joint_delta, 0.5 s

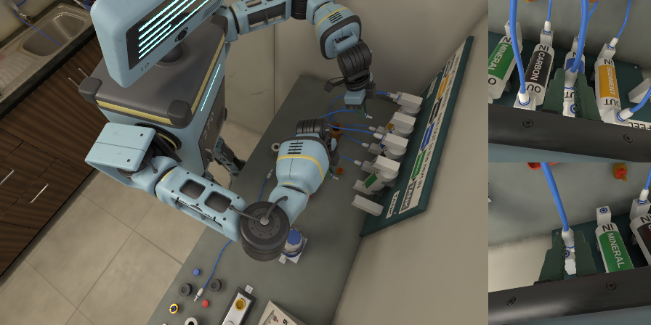R joints 104 21 -102 104 65 -84 104, 489 -73 205, 41 -12 -90, 28 96 0, 13. L joints 105 36 -94 97 74 -71 49, 564 144 262, 41 -11 -91, 27 96 0, 13. Torso joints 503. Base. Camera 374 -414 935, -21 40 -89, 96 25 -12

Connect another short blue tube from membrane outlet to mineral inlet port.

R477490491462480522484487 L497487504464507503475487 B500500500
